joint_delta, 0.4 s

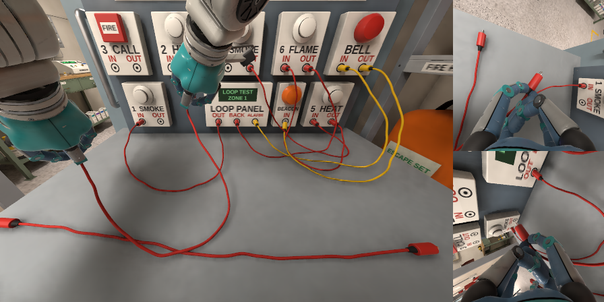R joints 117 21 -113 103 45 -43 -29, 497 76 171, 64 38 -67, -77 32 -56, 0, tips 0 24 80, 8 0 124, 0 -5 97, -8 0 124. L joints 113 45 -129 132 63 -73 -10, 394 276 102, 41 44 -80, 41 69 59, 0, tips 0 -23 79, 8 0 123, 0 6 96, -8 0 123. Torso joints 471. Base. Head 0 32. Camera 166 0 246, 85 0 -53, 0 -100 0

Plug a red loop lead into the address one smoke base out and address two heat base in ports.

R541439503373639557399500t500499504i490500494m500494489r510500494 L458561500502292566332500t500500504i492500496m500506490r509500495 B500500500
